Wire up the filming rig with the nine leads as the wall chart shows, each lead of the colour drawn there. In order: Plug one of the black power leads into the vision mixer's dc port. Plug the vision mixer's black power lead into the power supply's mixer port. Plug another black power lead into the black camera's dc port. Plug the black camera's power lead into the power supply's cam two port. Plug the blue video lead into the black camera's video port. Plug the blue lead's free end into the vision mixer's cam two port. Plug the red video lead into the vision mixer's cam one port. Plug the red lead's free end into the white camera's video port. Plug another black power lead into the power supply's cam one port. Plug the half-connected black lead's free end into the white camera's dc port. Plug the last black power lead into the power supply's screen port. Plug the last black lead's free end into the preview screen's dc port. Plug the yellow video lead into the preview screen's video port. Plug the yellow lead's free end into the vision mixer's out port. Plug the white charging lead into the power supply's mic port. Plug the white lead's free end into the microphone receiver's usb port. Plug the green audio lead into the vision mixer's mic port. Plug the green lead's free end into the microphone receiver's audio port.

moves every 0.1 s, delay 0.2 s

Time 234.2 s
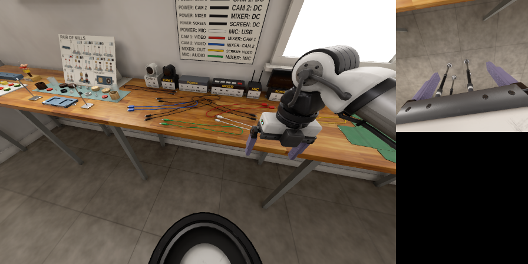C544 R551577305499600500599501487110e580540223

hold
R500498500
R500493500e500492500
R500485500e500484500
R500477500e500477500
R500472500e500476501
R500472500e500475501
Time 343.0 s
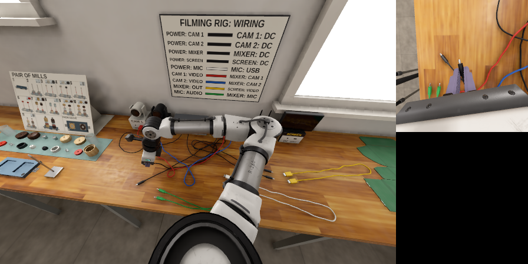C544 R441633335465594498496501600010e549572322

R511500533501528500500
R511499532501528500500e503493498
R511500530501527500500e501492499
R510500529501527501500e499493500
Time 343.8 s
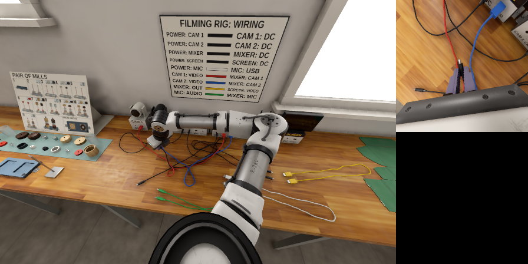C544 R449634360473593523566500575010e551568321

R511499524501527500500e490494505
R511499523501527500500e491496505
R511500522501528500500e489497506
R511500522501528500500e489497506
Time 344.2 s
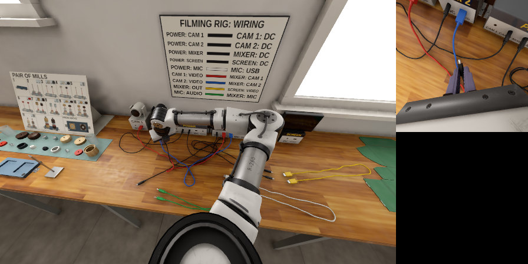C544 R454634370484593532589500545010e548566322

R511500523501527500500e487498507
R511502523500526500500e488502507
R510510525500522500500e486505508
R509519525501517500500
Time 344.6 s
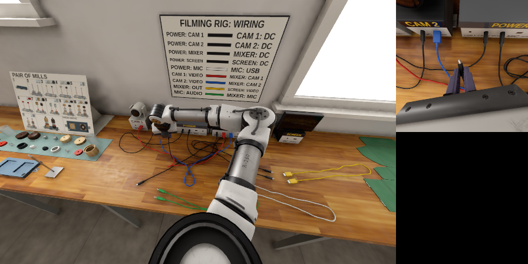C544 R459634379497593536600500508010e544565325

R506522522501510500500
R503520516
R501512509
hold
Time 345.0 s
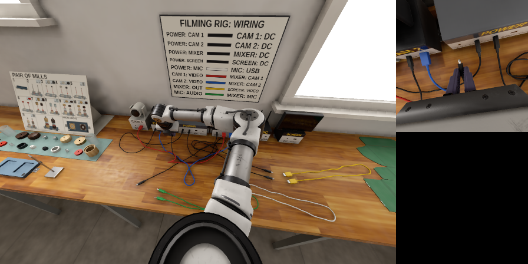C544 R462641388505593535599500487010e539569328

hold
hold
hold
R503500504500500501500
R506500509
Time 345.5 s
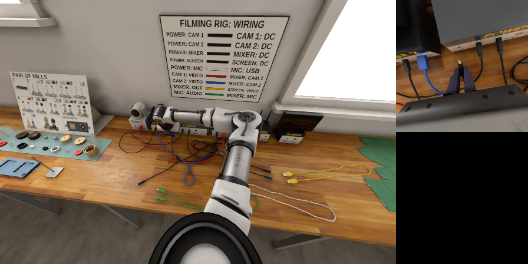C544 R462643389505593536599500488010e538571328

R506500511500501501500
R503499511
R501499510e495497502
R500500510
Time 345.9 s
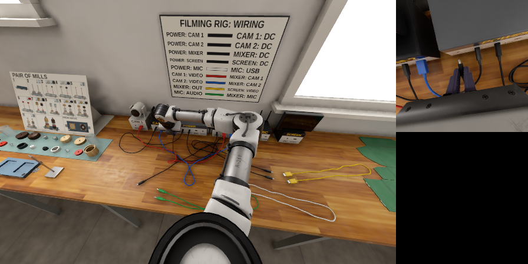C544 R464643392504593535599501487010e539572328

R501500509
R501500508
hold
hold
